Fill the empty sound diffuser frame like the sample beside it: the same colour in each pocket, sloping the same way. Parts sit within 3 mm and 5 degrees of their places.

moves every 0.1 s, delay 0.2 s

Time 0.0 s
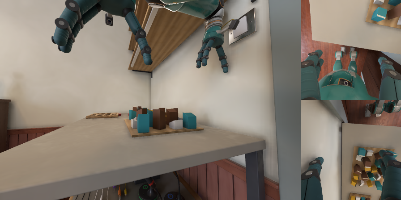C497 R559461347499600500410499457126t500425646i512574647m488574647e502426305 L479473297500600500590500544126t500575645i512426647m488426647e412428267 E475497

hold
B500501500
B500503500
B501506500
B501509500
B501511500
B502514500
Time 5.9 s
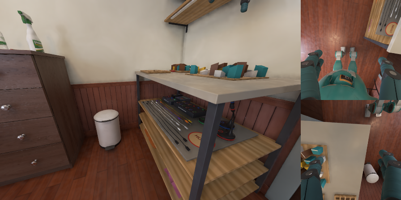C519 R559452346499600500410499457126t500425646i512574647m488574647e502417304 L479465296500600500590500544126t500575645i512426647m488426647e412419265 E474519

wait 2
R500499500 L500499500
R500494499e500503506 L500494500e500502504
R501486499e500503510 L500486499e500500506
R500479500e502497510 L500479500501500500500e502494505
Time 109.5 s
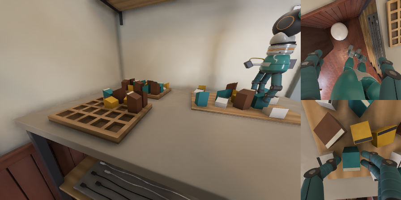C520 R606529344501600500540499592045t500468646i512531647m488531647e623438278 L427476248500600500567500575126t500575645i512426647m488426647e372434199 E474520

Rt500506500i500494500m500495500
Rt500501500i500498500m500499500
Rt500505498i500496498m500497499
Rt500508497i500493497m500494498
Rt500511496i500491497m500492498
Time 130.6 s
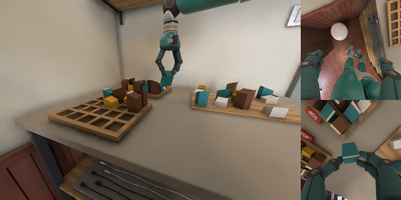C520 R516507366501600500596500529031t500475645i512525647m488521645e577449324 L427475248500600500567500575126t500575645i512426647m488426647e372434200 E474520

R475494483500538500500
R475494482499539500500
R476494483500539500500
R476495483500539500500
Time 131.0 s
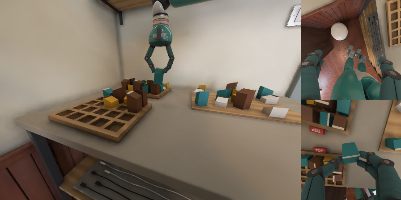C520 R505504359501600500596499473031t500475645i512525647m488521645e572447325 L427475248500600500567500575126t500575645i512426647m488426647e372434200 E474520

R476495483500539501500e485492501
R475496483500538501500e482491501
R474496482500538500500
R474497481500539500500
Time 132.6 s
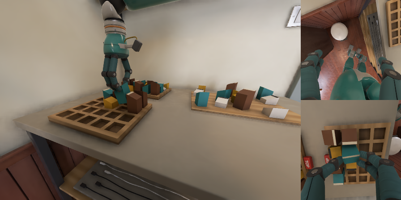C520 R472517335500600500463500407031t500475645i512525647m488521645e546447326 L427476248500600500567500575126t500575645i512426647m488426647e372434199 E474520

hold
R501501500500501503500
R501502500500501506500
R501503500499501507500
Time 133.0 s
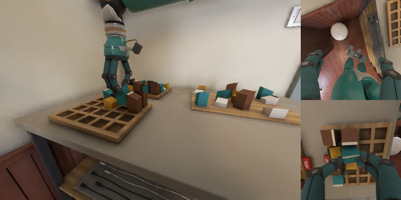C520 R472518335500600500464500407031t500475645i512525647m488521645e546448327 L427476248500600500567500575126t500575645i512426647m488426647e372434199 E474520

R501503501499502508500
R501504501500502509500
R501504501500501508500
R501503501499501508500
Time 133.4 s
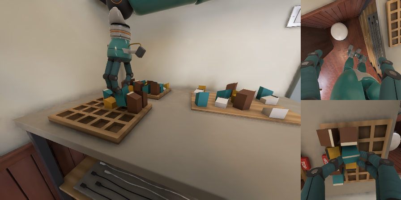C520 R472519335490600499462496408031t500475645i512525647m488521645e552449327 L427476248500600500567500575126t500575645i512426647m488426647e372434199 E474520

R501503501499501508500
R501503501500501507500
R501502500500501506500
hold
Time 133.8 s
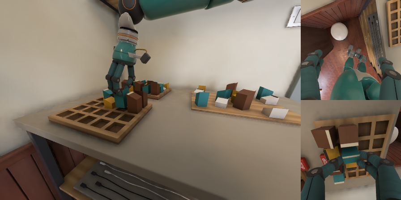C520 R472520335478598499461490408031t500475645i512525647m488521645e559451327 L427476248500600500567500575126t500575645i512426647m488426647e372434199 E474520

R500500500
hold
hold
R500502500
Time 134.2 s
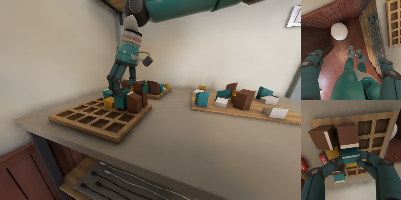C520 R473521335473596499461488409031t500475645i512525647m488521645e562452327 L427476248500600500566500575126t500575645i512426647m488426647e372434199 E474520

R499503500500501500500
R499505500
R500505500
R500506500
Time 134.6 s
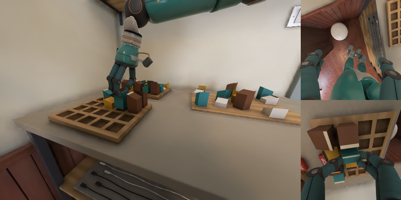C520 R472522335473596499460488409031t500475645i512525647m488521645e562453327 L427476248500600500566500575126t500575645i512426647m488426647e372434199 E474520

R500506500
R500507500
R501510500
R500510500
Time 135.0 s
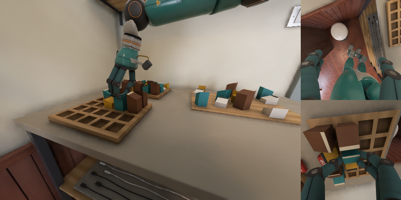C520 R472524335473596499460488409031t500475645i512525647m488521645e561454328 L427476248500600500567500575126t500575645i512426647m488426647e372434199 E474520

hold
hold
R500503500
R500497500
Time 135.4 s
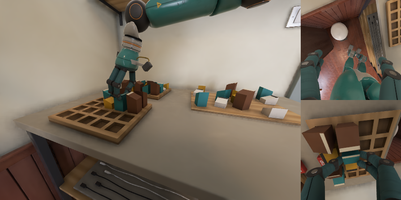C520 R472524336472596499460488409031t500475645i512525647m488521644e561454328 L427476248500600500567500575126t500575645i512426647m488426647e372435200 E474520

R499490500
R500484500t500507498m500497500
R500485500
R500490500
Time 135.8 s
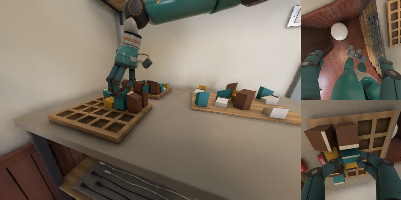C520 R472521335473596499460488409031t500475645i512525647m488521645e562453327 L427476248500600500567500575126t500575645i512426647m488426647e372434199 E474520

R500495500
hold
hold
R500504500t500508498i500490497m500496499
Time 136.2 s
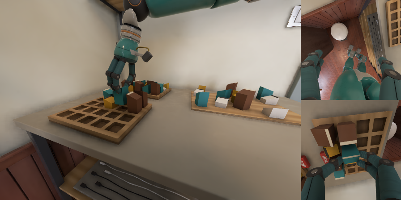C520 R472518335473596499460488409031t500475645i512525647m488521645e562451327 L427476248500600500567500575126t500575645i512426647m488426647e372434199 E474520

R500509500
R500511500
R500509500t500509498
R500507500e500499500
R500506500
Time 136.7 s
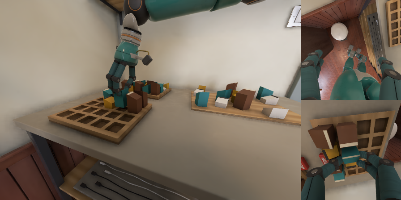C520 R472521335473596499460488409031t500475645i512525647m488521645e562453327 L427476248500600500567500575126t500575645i512426647m488426647e372434199 E474520

R500506500
R500506500
R500507501
R500507500
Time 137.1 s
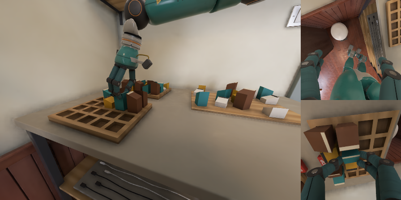C520 R472523335473596499460488409031t500475645i512525647m488521645e561453327 L427475248500600500566500575126t500575645i512426647m488426647e372434199 E474520

R500505500
hold
hold
hold
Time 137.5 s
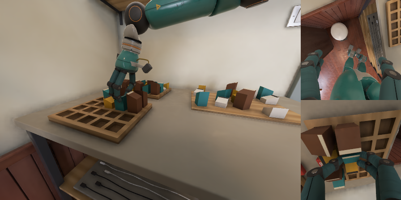C520 R472526335473596499460488409031t500475645i512525647m488521645e561454328 L427475248500600500566500575126t500575645i512426647m488426647e372434199 E474520

Rt500504499i500495499m500498500
Rt500499500i500499500m500499500
Rt500498500i500502500m500502500
Rt500497500i500503500m500503500
Rt500497500i500504500m500505500
Rt500496500i500504500m500507500
Rm500506501
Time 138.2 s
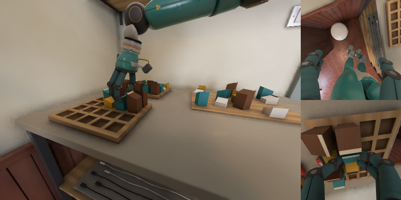C520 R472526335473596499460488409035t500472645i512527647m488522646e561454328 L427475248500600500567500575126t500575645i512426647m488426647e372434199 E474520

Rm500505501
Rt500499500
Rt500499500
R500495500m500501500
